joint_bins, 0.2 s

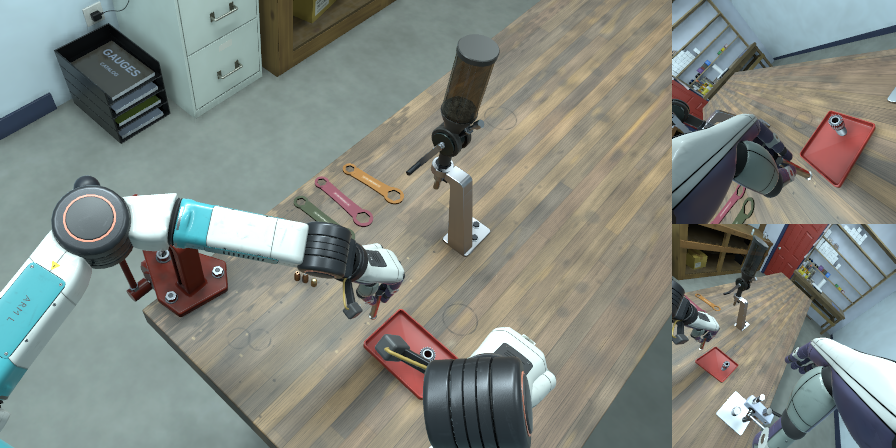R joints 127 49 -78 92 -92 99 -137, 519 -233 437, 0 0 -100, 100 0 0, 93, tips 15 -10 122, 21 103 119, 4 105 123, -13 105 119, -28 101 98. L joints 109 20 -109 75 84 -50 39, 673 2 137, -1 1 -100, -93 38 1, 4, tips 16 -40 122, 21 -61 122, 4 -58 123, -13 -55 119, -27 -57 107. Torso joints 382. Camera 205 -257 1085, 46 36 -81, 68 -73 6

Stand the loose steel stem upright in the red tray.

128 128 128 128 128 128 128 255 128 128 128 128 128 128 128 128 128 128 128 128 128 128 128 116 111 139 102 141 131 93 0 128 128 128 128 128 128 128 128 128 128 128 128 128 128 128 128
